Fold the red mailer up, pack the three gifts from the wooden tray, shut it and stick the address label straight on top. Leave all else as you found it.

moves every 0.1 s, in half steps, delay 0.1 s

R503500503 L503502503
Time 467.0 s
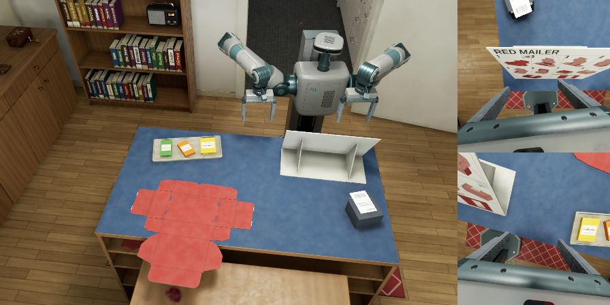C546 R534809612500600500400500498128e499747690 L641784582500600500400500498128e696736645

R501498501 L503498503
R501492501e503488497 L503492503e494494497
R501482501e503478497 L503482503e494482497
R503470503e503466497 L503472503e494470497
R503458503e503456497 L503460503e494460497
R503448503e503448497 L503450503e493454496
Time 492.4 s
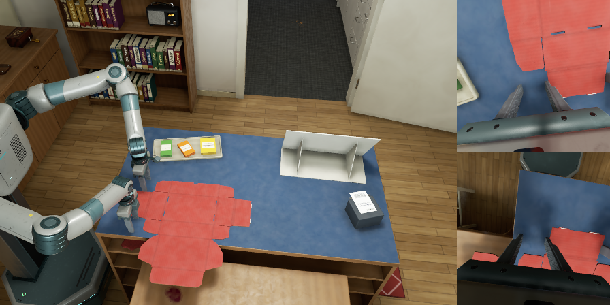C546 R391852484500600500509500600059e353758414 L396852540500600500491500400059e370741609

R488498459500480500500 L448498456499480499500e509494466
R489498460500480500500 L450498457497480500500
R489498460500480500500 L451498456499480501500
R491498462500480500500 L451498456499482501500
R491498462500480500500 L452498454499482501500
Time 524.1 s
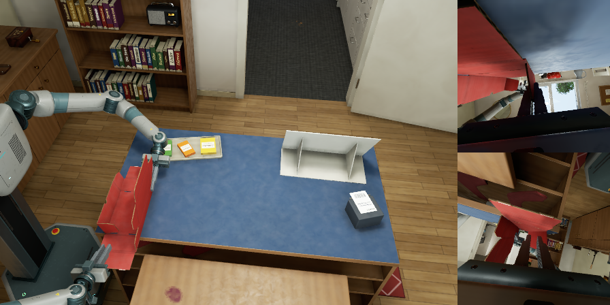C546 R374840450512534593401513508016e291786361 L406839523491528404600504492003e346800638

R613498490501500516500
R615498497500500514500
R612498511498500516500
R602498524500502514500
R569498525e578500560
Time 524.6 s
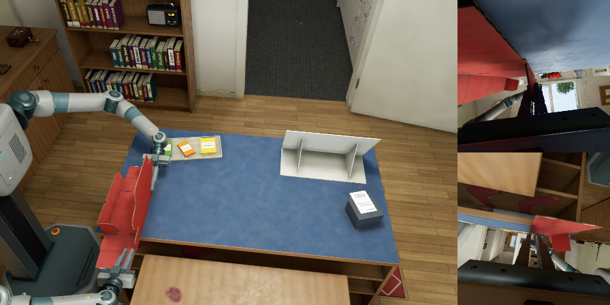C546 R398840446507534594400501507016e313790373 L406839523491528404600504492003e346800638

R534500517499502504500e541498533
R508498506
L497498500
hold
hold
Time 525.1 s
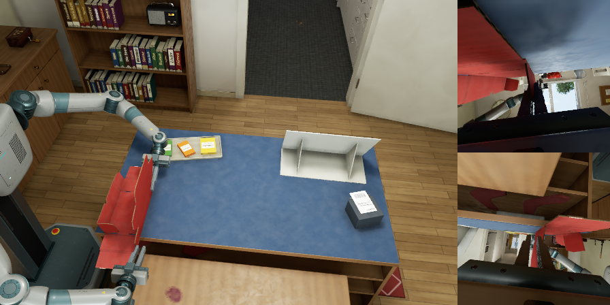C546 R407840449506534594400497508016e322790380 L406839523491528404600504492003e346800638

R500504540
R496510571500500500509
R478510572
R460504545500500500525
R454502531
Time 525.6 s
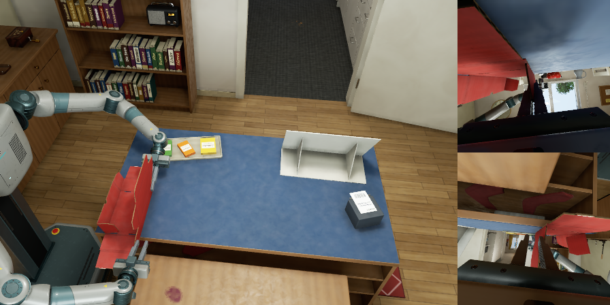C546 R406842459506534594400496508040e320792380 L406839523491528404600504492004e346800638

R461502538500500500510
R472506558
R482508576500500500495e513508513
R495506583e524508524
R508502582500500500485e532510533
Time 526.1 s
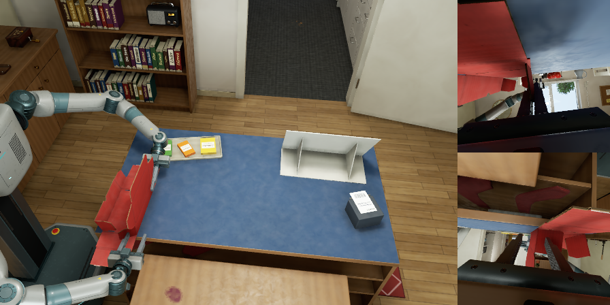C546 R400843468506534594400496508055e318793379 L406839523491528404600504491004e346800638

R516498568e535508536
R518498550500500500485
R511498528
R503498511500500500475
R497498503
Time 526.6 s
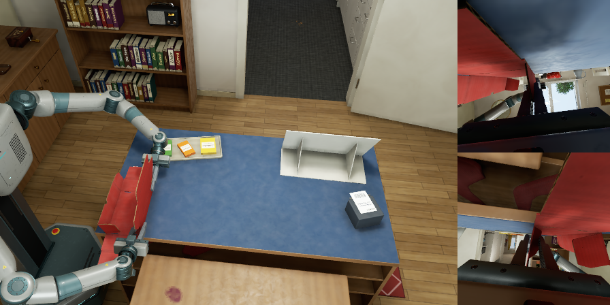C546 R402843481506534594400496508011e324794384 L406839523491528404600504492004e346800638

hold
hold
R500498500501504499510
hold
hold
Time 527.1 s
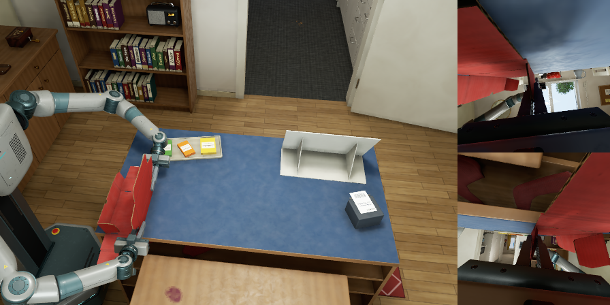C546 R402843481506534594400496507018e324794384 L406839523491528404600504492003e346800638

hold
R497498497500500500522
R489498486
R483496469
R478494438
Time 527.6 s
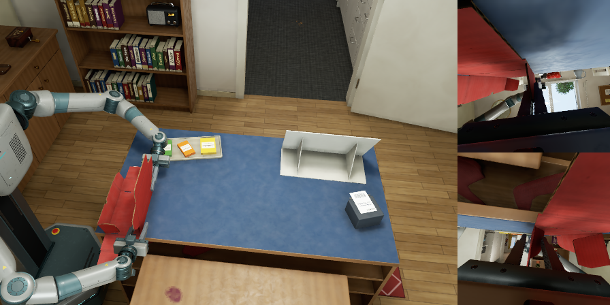C546 R402843480506534594400496508040e323794384 L406839523491528404600504492003e346800638

R478490409
R479484392
R479480387497500494500e464474460
R476480387483494472500
R472482391470490443485
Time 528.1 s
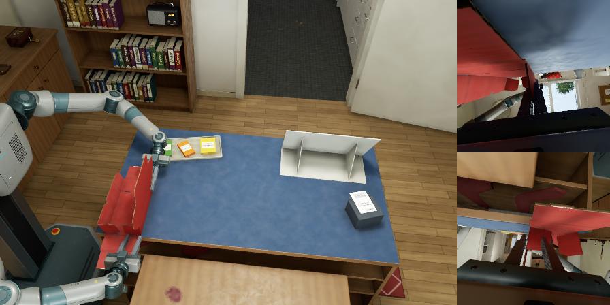C546 R397841460507535594400498508040e315791376 L406839523491528404600504492003e346800638

R467488392458486423500
R465488392454484416478
R465488392454484413500
R463494393456484415492
R457514405456484415500
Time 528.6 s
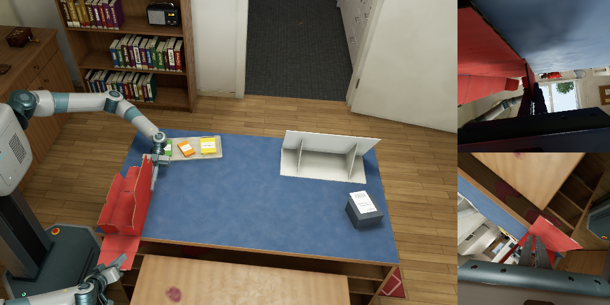C546 R390839434527554580419557488000e292780359 L406839523491528404600504492003e346800638

R453536420454484416500e394484463
R452566454456486417500e406498475
R455584485460488427500
R459588507474492450500
R466576514486496474500
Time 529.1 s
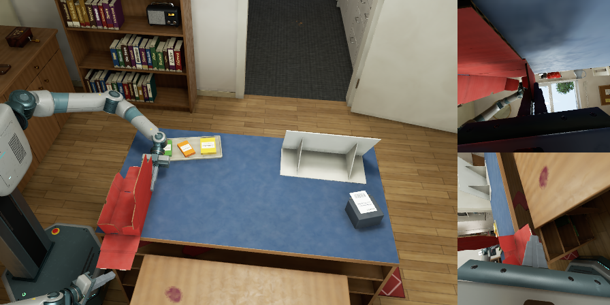C546 R380852425551555566463583460000e272781354 L406839523491528404600504492003e346800638

R480550511
hold
R496506501
hold
hold
hold
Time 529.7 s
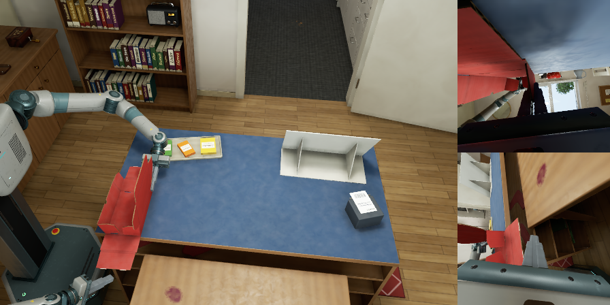C546 R378859426553554566466584458000e271784355 L406839523491528404600504492003e346800638

hold
hold
R499496501 L500498503
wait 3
R501500533500494500500
R504502561500488500500
R505494579500484500500 L497500503
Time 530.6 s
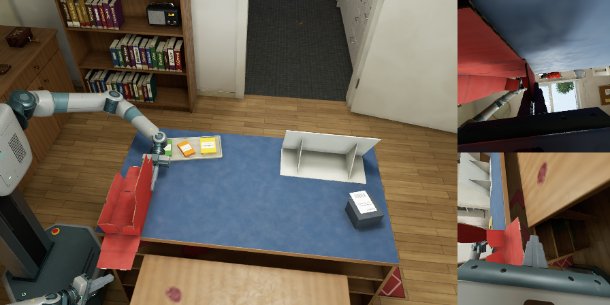C546 R378859428551554566467584457000e271784355 L406839523491528404600504492003e346800638

R505482574500482500500
R504456552499486499500
R501436535500490500500
R500422525
R498418527500496500500 L496498496
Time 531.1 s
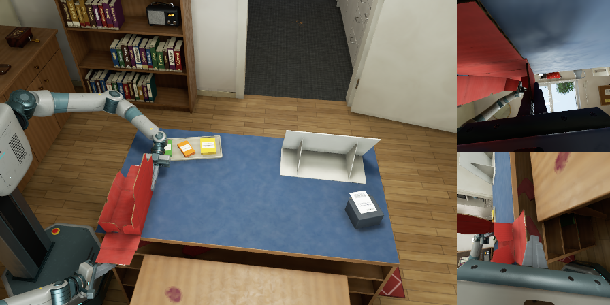C546 R379850440544554571471584454000e278783356 L406839524492528404600504492003e345800638

R494422531500490500500
R485426537500482503520
R474438542507484516500
R463450550515492533536
R451466559521500547500
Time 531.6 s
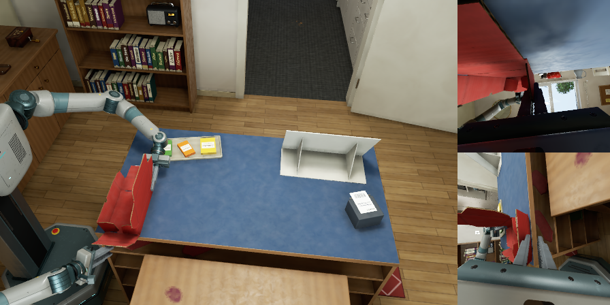C546 R377837447536555575471583453035e280779356 L406839523491528404600504492003e346800638

R443476567521506555518
R440486573519508560500
R440492576516508560508e544496513
R448496576512504555500e554500518
R461500572507500547500e558508522
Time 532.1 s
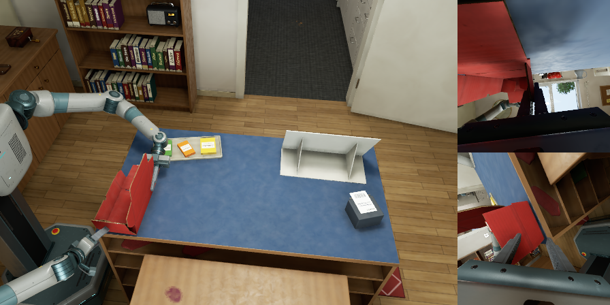C546 R364833463515554583434568468068e288777357 L406839523490528405600504491004e346800637

R477500551502498531500e546510519
R487500527501498516500
hold
hold
hold
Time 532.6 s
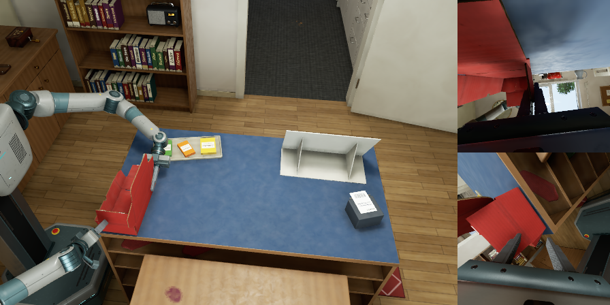C546 R362833469507555584425558468068e293778359 L406839524490528405600504491004e346800638

hold
R480498528507508513520
R467496555512514524517
R472492575512518530500
R493492573507516527500
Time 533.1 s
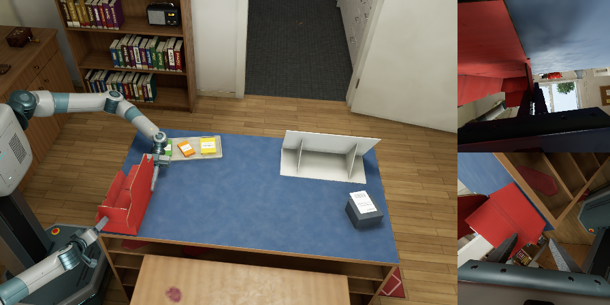C546 R359833474507551586419553475085e293779360 L406839524491528405600504491005e346800638

R518494555497506511500 L499498499500498500490
R534500537487494493495
R537506520483482477500 L496498487499498499500
R537510515481476469494e556490526
R532512510479472464500
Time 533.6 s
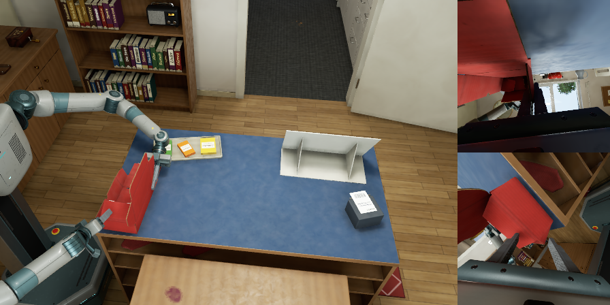C546 R363832482508555583419552473072e301779363 L406840525489528405599505490004e346799637

R528512509479472467495
R523508509485480476500
R514502509
hold
hold
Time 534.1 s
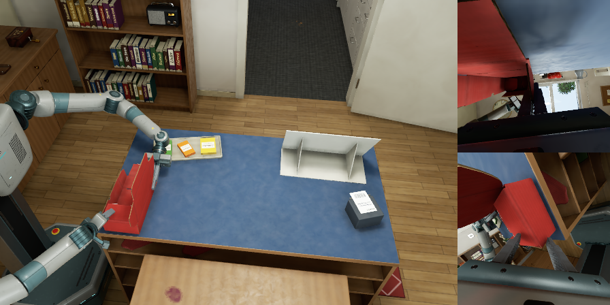C546 R366834482505564577434559454070e308777366 L407839525490528405599504491003e346800637

L492498486
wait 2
R501500501486496491503
R501502493469488485500
R506506486458474474496
R513506482458464468500
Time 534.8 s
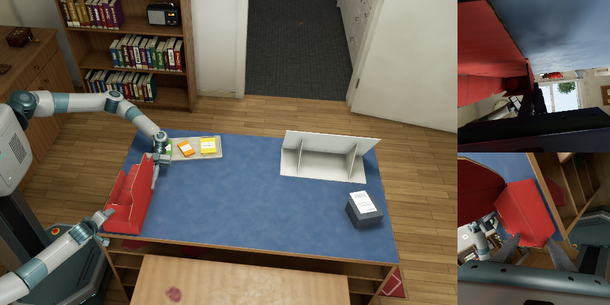C546 R366834482504570572437558448073e311774367 L407839524490528405599504490003e346800637

R513504485469468474500
hold
hold
hold
hold
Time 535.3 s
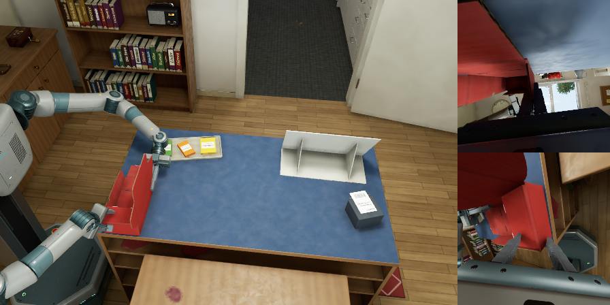C546 R368835479504582557456553427069e317768371 L406839524490528404600504491002e346800638

hold
hold
hold
R509506497483484488500e531484523
R518510496466466480493e557466542
R527512496454450475500
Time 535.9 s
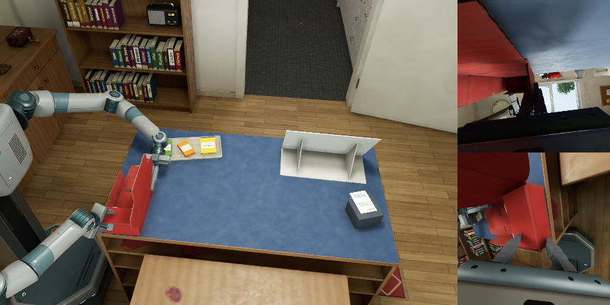C546 R369835479504584554462551423069e318768371 L406839524490528404600504491002e346800638

R530514496446446480493
R521516496444460491500
R513520496442480498495
R504524496443494502500
R503524494449500502500
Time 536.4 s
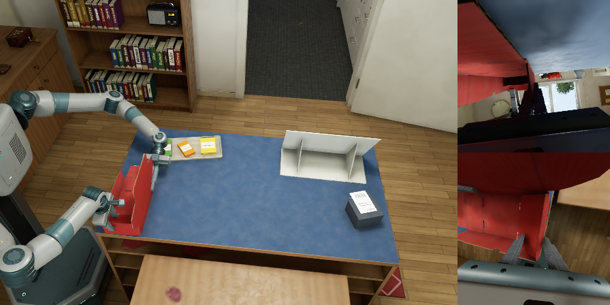C546 R374839478501599515491515402050e339757391 L406839524491528404600504492002e346800638

R501518496466500502500
hold
R499504496494500500500
hold
hold
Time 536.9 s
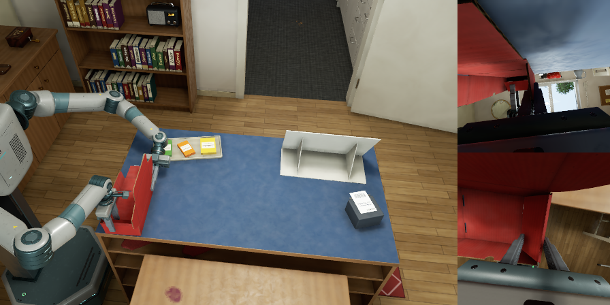C546 R374842478500600500491500400051e345755400 L406839524491528404600504492002e346800638

hold
R499502499
R503512494
R507522490500498500490
R506532489
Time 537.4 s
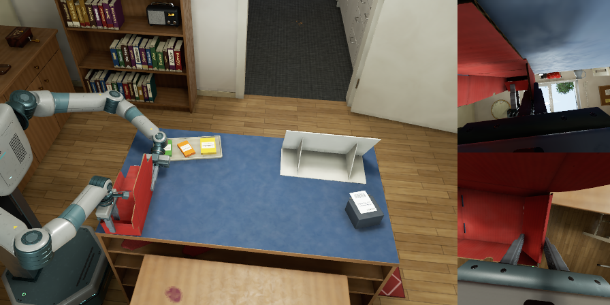C546 R375843477500600500491500400050e345755400 L406839524491528404600504492002e346800638

R502532487500498500493
R499526487
R497520486497500500490
hold
R497510491
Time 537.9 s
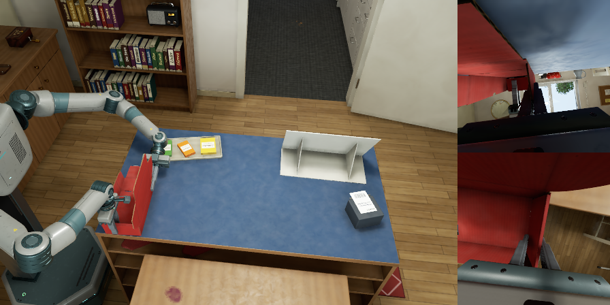C546 R376847476500600501493501400028e345758398 L406839524491528404600504492002e346800638

R497510491497502500496e501500501
Re504498507
R497508494
hold
hold
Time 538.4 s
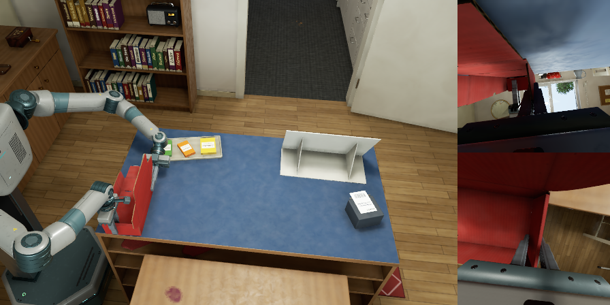C546 R376847475500600501492501400025e344758398 L406839524491528404600504492002e346800638

hold
R496504490
R497500486497500500490
R496498484497500500490
R496496490499500501480
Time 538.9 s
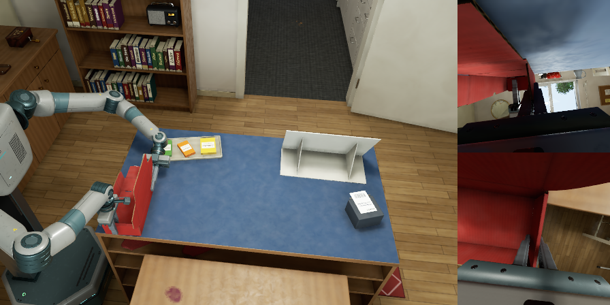C546 R376847474500600501492501400018e344758398 L406839523491528404600504492002e346800638

hold
hold
hold
R499496499
hold
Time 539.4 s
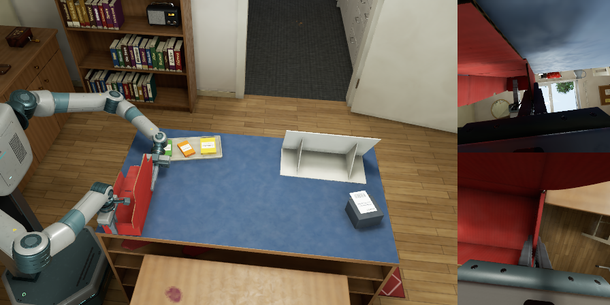C546 R375847473500600499492499400008e344757398 L406839524491528404600504492002e346800638

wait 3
R497498497
hold
hold
R496504499501500499507
R496510499
R496516499
R497520497500500500507
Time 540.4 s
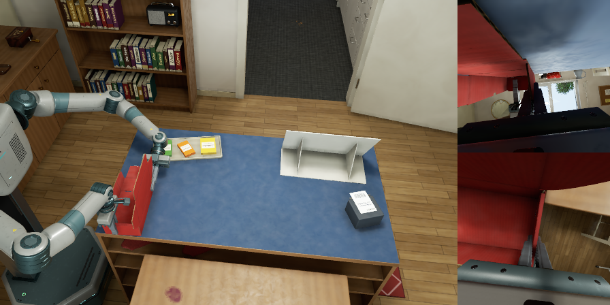C546 R375847473500600500493500400009e344757397 L406839523491528404600504492002e346800638

R497522497
R497518497500502500507
R497510497
R496502499
hold
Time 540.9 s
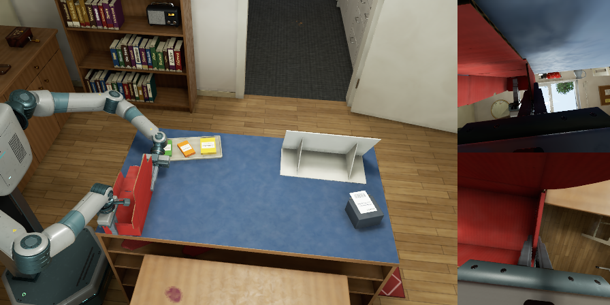C546 R375849473501600500492500400009e344758398 L406839523491528404600504492002e346800638

hold
R497500497
hold
hold
R497500497501500501490 L497498500501500499514
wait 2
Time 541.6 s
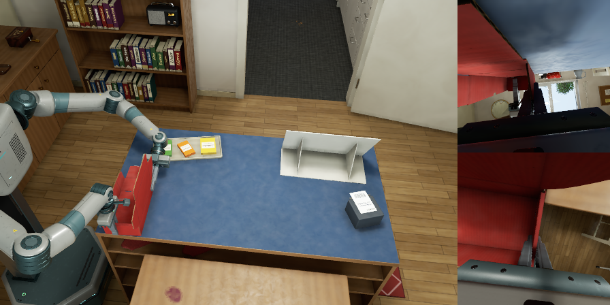C546 R375849473500600500492500400009e344758397 L406840524491528404600504492017e346800638

hold
L500496520500500497500
L504494555501500496500
L506494592504500496500
L507498616506500497500e475472544
